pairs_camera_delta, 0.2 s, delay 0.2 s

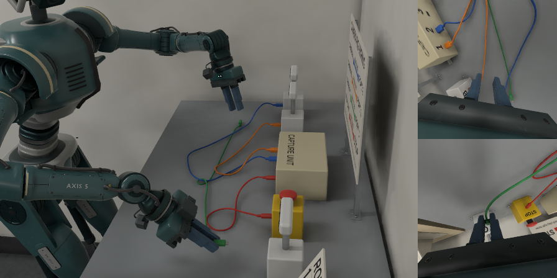R 8 217 1093, 76 58 28, 13 -57 81, 12. L 83 -101 1619, 30 92 25, -63 0 78, 26. Base. Camera 1587, -5 -90 -43

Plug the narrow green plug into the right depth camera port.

R: position x=+36 y=+39 z=-36 rotation rx=-9.3 ry=+0.1 rz=+1.7 grip=-12 | L: position x=+27 y=-29 z=+91 rotation rx=+4.4 ry=-26.9 rz=+1.3 | base forward=+0 left=+0 turn_left=+0.0
